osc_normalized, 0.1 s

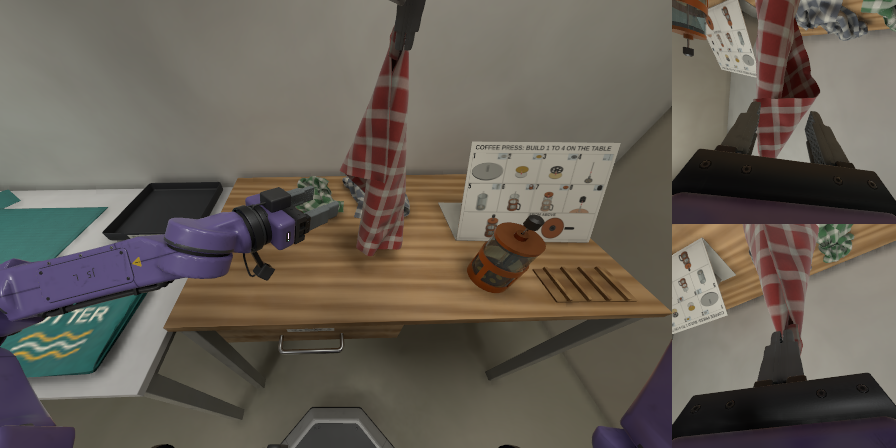R 541 -97 1370, 63 -14 -77, 22 97 0, 2. L 459 32 1135, 70 -68 -22, 70 72 0, 57. Base. Head 0 45. Camera 132 0 1404, 71 0 -71, 0 -100 0

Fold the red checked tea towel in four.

[0.000, 0.000, 0.000, 0.000, 0.000, 0.000, 0.97, 0.000, 0.000, 0.000, 0.000, 0.000, 0.000, -0.21, 0.000, 0.000, 0.000, 0.000, 0.000]
